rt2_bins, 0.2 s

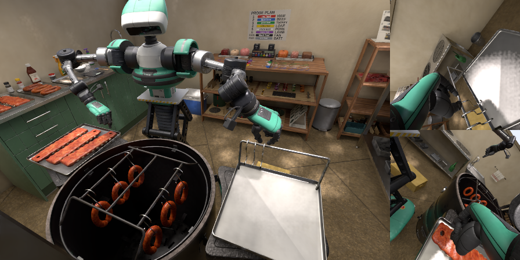R 348 -135 1047, 6 0 -100, 10 99 1, 0, tips 20 44 91, 16 58 127, 6 43 82, -10 39 69, -22 38 60. L 447 628 1164, -34 2 -94, -9 -100 1, 4, tips 15 -33 124, 16 -60 125, 6 -44 74, -10 -40 66, -22 -39 60. Base. Camera 994 600 1566, -77 -30 -56, -33 94 -6

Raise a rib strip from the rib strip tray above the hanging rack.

0 128 128 128 128 128 128 67 125 98 140 130 148 126 128 162 151 127 160 160 125 151 157 128 128 128 128 128 128 243 128 128 128 128 128 128 128 128 128 128 128 128 128 128 128 128 128 128
